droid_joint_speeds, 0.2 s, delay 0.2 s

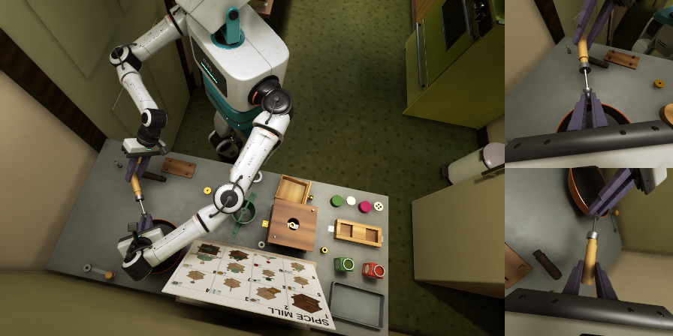R joints 72 8 -82 99 -147 85 -5, 542 73 954, 65 16 -74, 75 -3 66, 27. L joints 74 29 -69 32 -68 95 -102, 580 223 914, -16 -65 -74, -97 23 0, 11. Torso joints 381. Base. Camera 408 559 1866, -25 -28 -93, -82 57 5

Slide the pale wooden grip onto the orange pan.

[0.02, -0.29, -0.05, -0.38, -0.01, -0.08, -0.06, 1.00, 0.00, 0.00, 0.00, 0.00, 0.00, 0.00, 0.00, 1.00, 0.000, 0.000, 0.000, 0.00]
